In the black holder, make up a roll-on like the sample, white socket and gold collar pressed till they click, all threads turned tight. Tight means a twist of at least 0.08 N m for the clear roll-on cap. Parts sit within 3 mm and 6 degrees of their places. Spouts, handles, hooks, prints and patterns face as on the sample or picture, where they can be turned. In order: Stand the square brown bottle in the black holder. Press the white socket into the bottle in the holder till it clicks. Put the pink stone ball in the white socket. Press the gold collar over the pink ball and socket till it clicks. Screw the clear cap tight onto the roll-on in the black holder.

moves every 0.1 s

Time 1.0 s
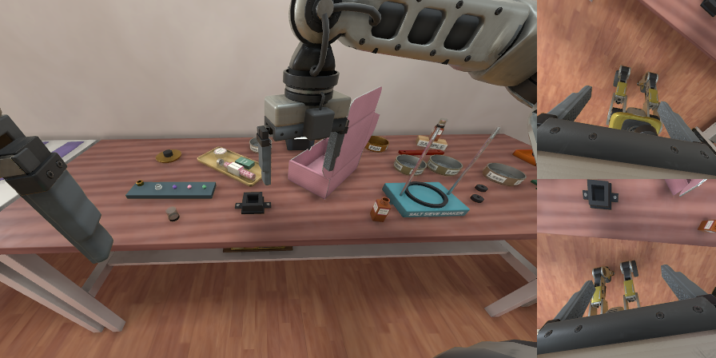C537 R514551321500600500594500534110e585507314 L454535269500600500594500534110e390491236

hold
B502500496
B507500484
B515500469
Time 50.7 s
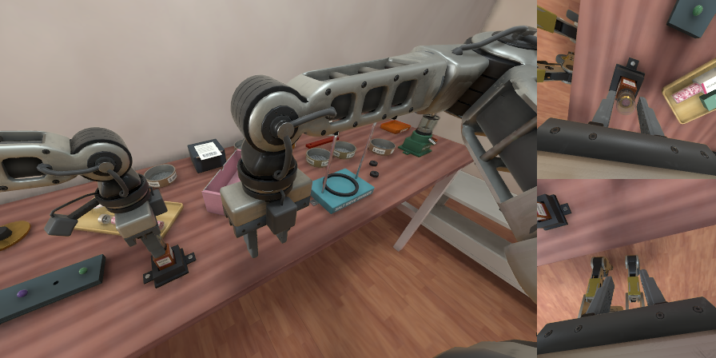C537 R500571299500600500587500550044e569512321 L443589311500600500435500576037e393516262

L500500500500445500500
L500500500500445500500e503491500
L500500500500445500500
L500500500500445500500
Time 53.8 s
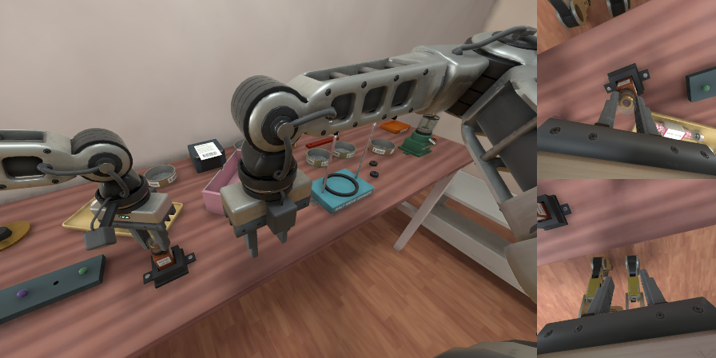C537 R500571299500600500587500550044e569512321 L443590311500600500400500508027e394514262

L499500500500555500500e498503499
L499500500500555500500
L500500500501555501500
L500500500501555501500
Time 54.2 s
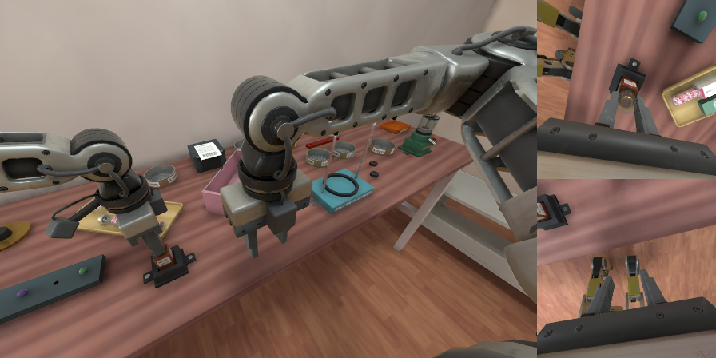C537 R500571299500600500587500550044e569512321 L443590310500600500446500584027e393516262

L500500501500555500500
L500500501500555500500e499503500
L500501501501555500500
L500500500501555500500
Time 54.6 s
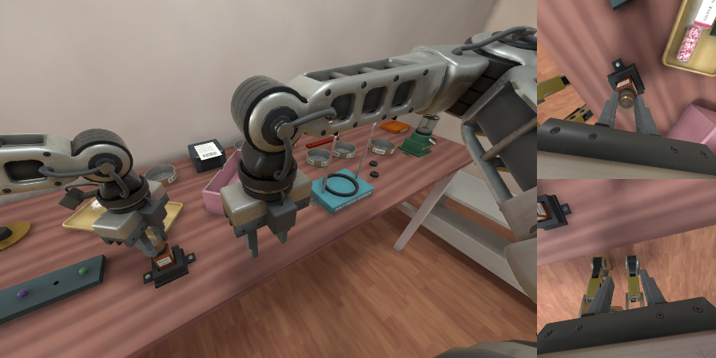C537 R500571299500600500587500550044e569512321 L443590310500600500525500597027e392518262

L500501501501555500500e500501500
L500501501500555500500
L500501501500555500500
L500501500501555500500
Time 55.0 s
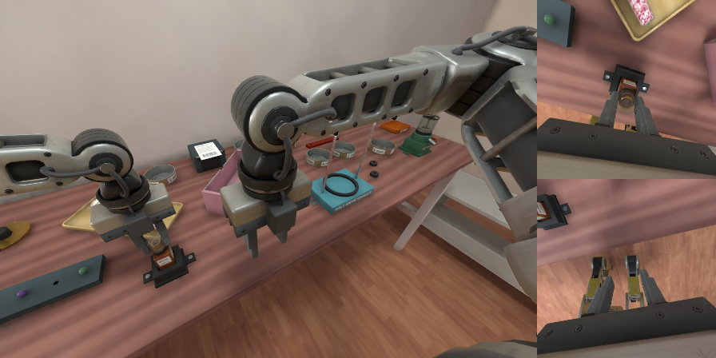C537 R500571299500600500587500550044e569512321 L443590311500600499588500548027e392519262

L500501500501555500500
L500501500500555500500
L500501500500555500500e500501500
L500501500500551500510
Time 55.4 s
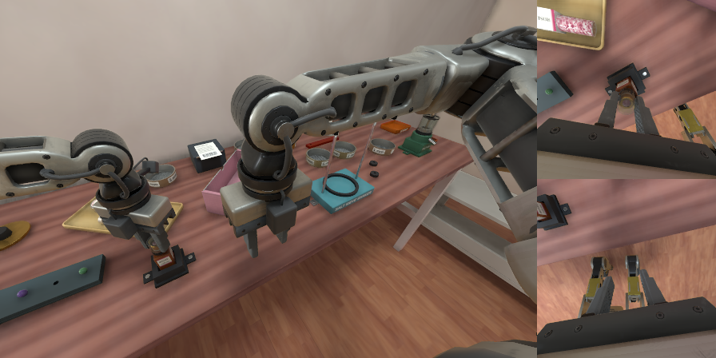C537 R500571299500600500587500550044e569512321 L443590311500600500595500469027e392521262

L500501500500532500500
L500500500500512500500
hold
L500500500500496500500
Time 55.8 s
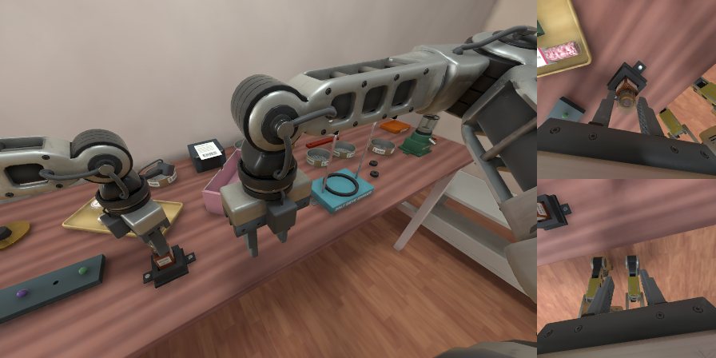C537 R500571299500600500587500550044e569512321 L443590310500600500582501443037e392521262

L500500500500477500500
L500500500500457499500
L500500500500447499500e501496500
L500500500500445500500
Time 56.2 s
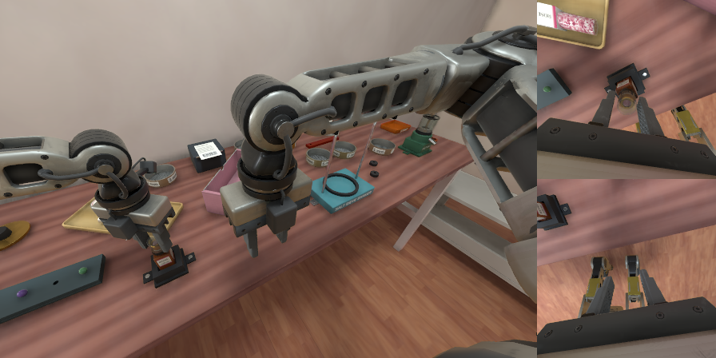C537 R500571299500600500587500550044e569512321 L443590310500600500598500482037e392521261

L500500500500445500500
L500500500500445500500
L500500500500445500500e501495500
L500500500500445500500
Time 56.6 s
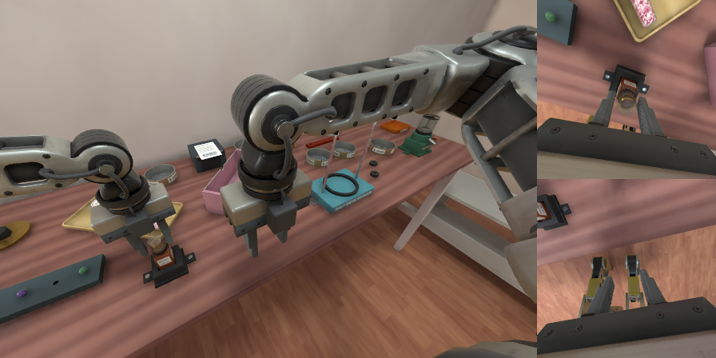C537 R500571299500600500587500550044e569512321 L443590311500600500573500568037e392519262

L500500500500445500500
L500500500500445499500e501495500
L500500500500445499500
L500500500500445500500
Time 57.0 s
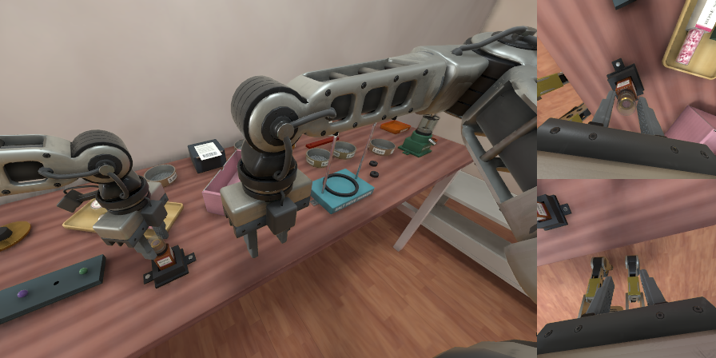C537 R500571299500600500587500550044e569512321 L443590311500600500501500600037e393518262

L500500500500445500500
L500500500500445500500e502494500
L500500500500445500500
L500500500500445500500
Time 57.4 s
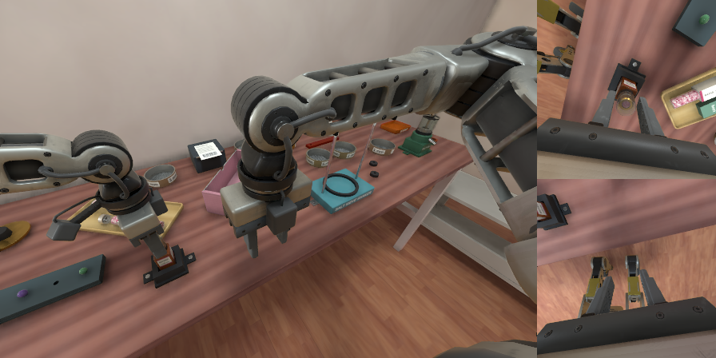C537 R500571299500600500587500550044e569512321 L443590311500600500427500569037e393515262

L500500500500445500500
L500500500500445500500e503493501
L500500500500445500500
L500499500500446500500
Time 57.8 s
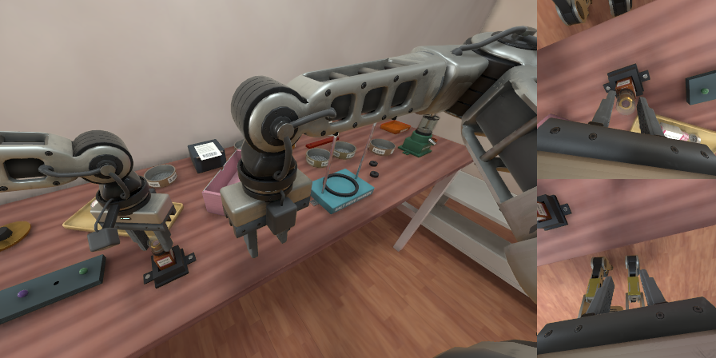C537 R500571299500600500587500550044e569512321 L443590311500600500400500494037e394513262

L500500500500446500500
L500500500500445500500e505491501
L500500500500445500500
L500500500500445500500
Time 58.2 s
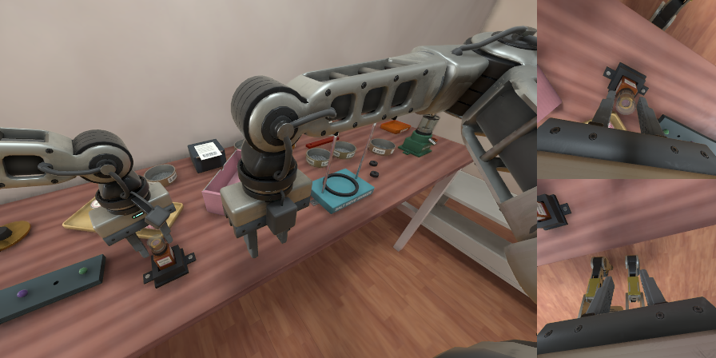C537 R500571299500600500587500550044e569512321 L443590311500600500436500423037e395510262

L500500500500445500500
L500500500500449500500
L500500500500468500500
L500500500500488500500
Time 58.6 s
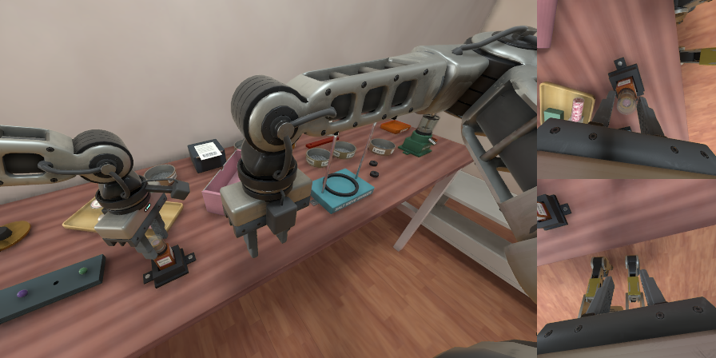C537 R500571299500600500587500550044e569512321 L443590311500600500498500400037e396508262

hold
L500500500500500500483
hold
L500500500
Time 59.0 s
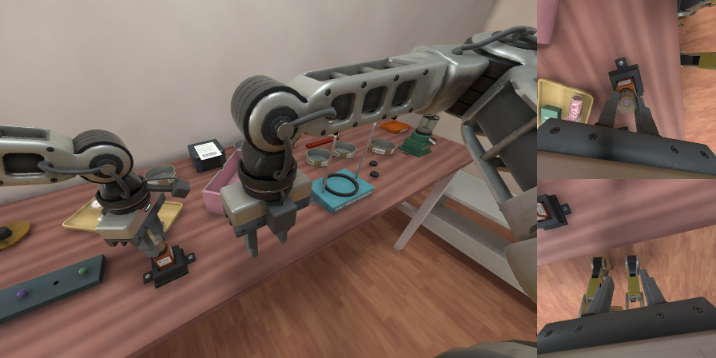C537 R500571299500600500587500550044e569512321 L443590311500600500501500400027e397508262

hold
hold
L500500500500500500492
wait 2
L500500500500523500500
L500500500500547500500e498504500
L500500500500556500500
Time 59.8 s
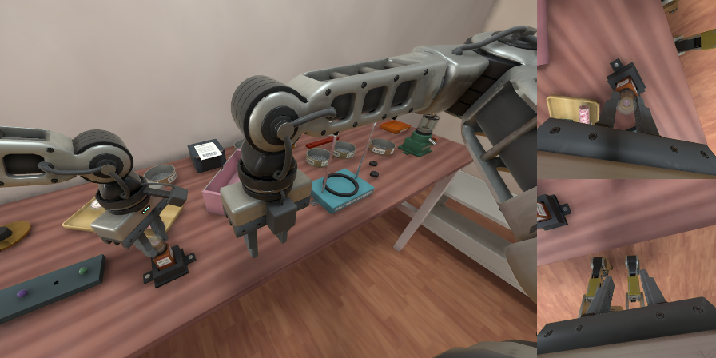C537 R500571299500600500587500550044e569512321 L443590310500600500477500403027e396509262

L500500500500556500500
L500500500500556500500
L500500500500556500500
L500500500500556500500e498505500
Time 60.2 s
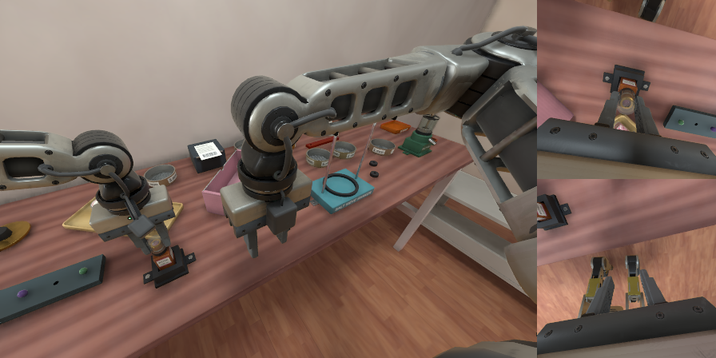C537 R500571299500600500587500550044e569512321 L443590311500600500408500461027e394513262

L500500500500556500500
L500500500500556500500
L499500500500556501500
L499500500500556501500e499503500
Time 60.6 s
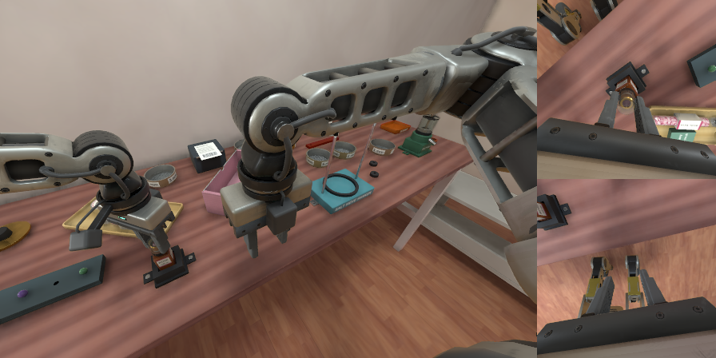C537 R500571299500600500587500550044e569512321 L443591311500600500409500542027e393515262

L500500500500556500500
L500500500500556500500
L499500500500556500500
L499500500500556500500e500501500
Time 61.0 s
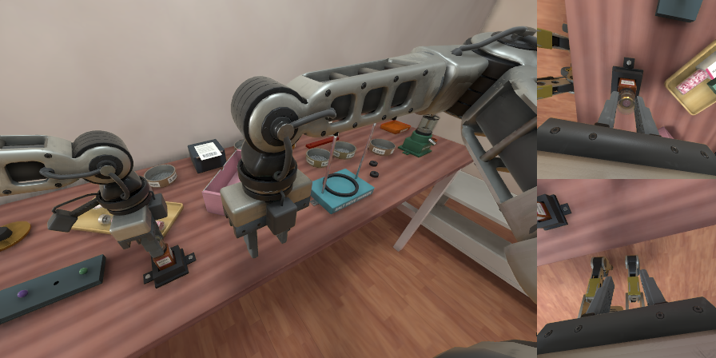C537 R500571299500600500587500550044e569512321 L443591310500600500470500595027e393518262

L500500500500556501500
L500501500501556501500
L500501500501556500500
L499500501500556500500
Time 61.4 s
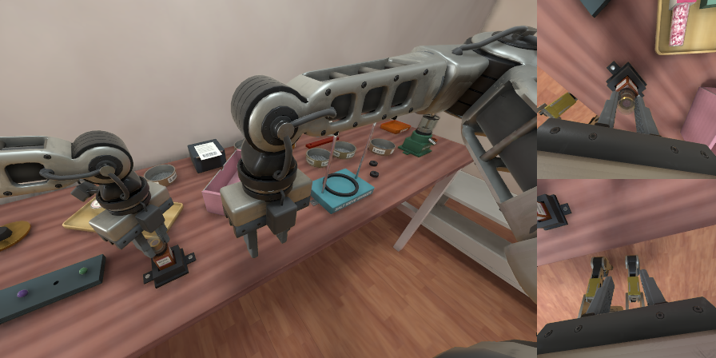C537 R500571299500600500587500550044e569512321 L443591310500600500550500587027e392519262

L500501501500556500500
L500501501501556500500e500501500
L500501501501554500500
L500501501501544500500
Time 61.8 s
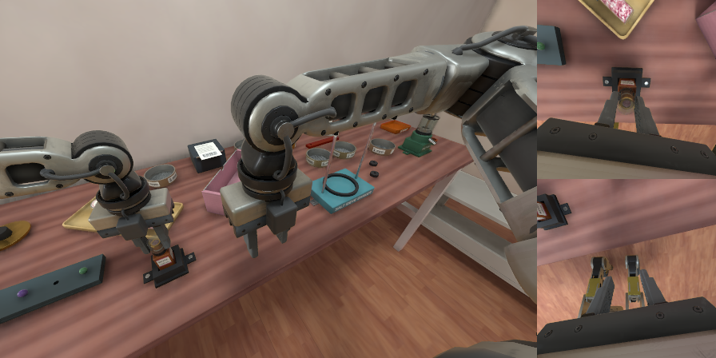C537 R500571299500600500587500550044e569512321 L443590310500600500597500523027e392520262

L499501501501532500500
L500500500500528500500
L499500499500526501500
L499500499500518501500
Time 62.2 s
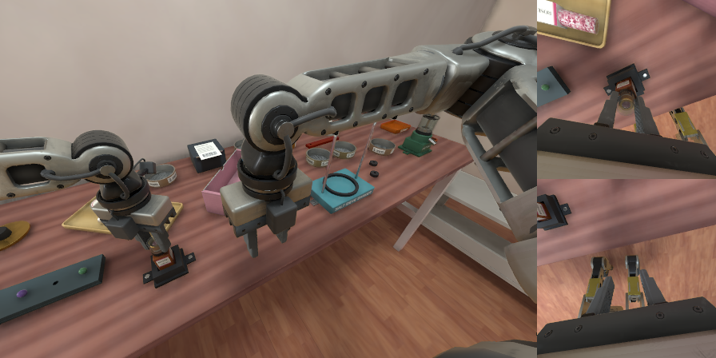C537 R500571299500600500587500550044e569512321 L443590310500600500598500481028e392521262

hold
hold
L499500500500502500533
hold
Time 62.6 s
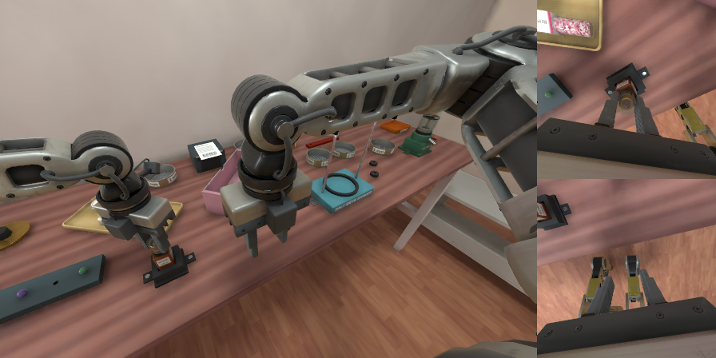C537 R500571299500600500587500550044e569512321 L443590310500600500597500476027e391522262

hold
hold
hold
L501495500
